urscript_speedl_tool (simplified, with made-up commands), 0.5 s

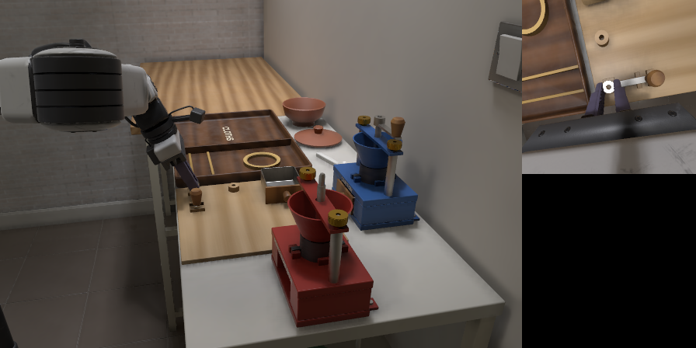R -151 442 870, 40 91 8, 20 0 -98, 18. Camera 1328, 0 44 90, 100 1 0

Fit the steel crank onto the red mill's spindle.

speedl(in_tool([0.055, 0.037, -0.078, 0.00, 0.00, 0.00]), a=5)
rq_move(254)
